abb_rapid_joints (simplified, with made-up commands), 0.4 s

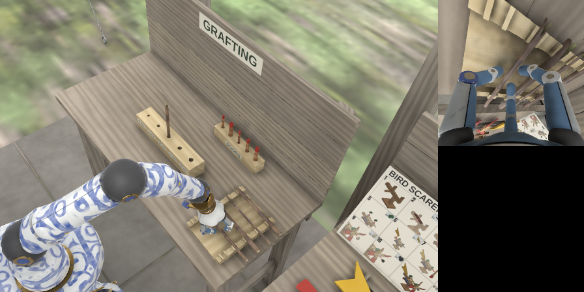R joints 26 47 20 104 -55 22 34, 585 -121 797, 28 -13 -95, 96 4 28, 32, tips 0 -24 147, 21 12 147, -21 12 147. Torso joints 520. Base. Camera 149 -638 2067, 39 49 -78, 82 -58 4
MoveAbsJ [26.3,46.9,20.0,103.6,-54.8,21.6,33.8], v10, fine, tool0;
g_MoveTo 31.7;
Set_thumb [0.0,-23.8,146.6];
Set_index [20.9,11.7,146.7];
Set_middle [-20.6,11.7,146.5];
Set_torso [519.9];
Set_base [0.0,0.0,0.0];

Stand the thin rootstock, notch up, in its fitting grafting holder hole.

g_MoveTo 17.6;
Set_thumb [0.0,-15.4,146.7];
Set_index [13.1,7.6,146.9];
Set_middle [-14.5,7.6,146.7];
